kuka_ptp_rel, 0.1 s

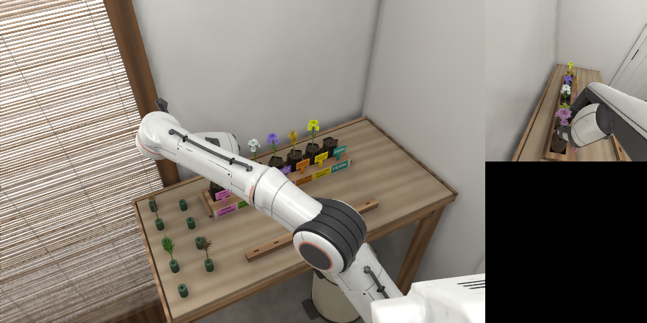R joints -34 34 56 -80 118 97, 709 223 176, 42 1 -91, -10 -99 -6, 0, tips 22 53 177, 24 72 178, 9 64 89, -15 61 79, -31 59 72. Torso joints 341. Base. Camera -80 356 918, 70 -19 -68, -33 -94 -8

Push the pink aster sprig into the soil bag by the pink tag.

PTP_REL {A1 -0.02, A2 0.03, A3 0.35, A4 0.25, A5 -0.41, A6 0.49}
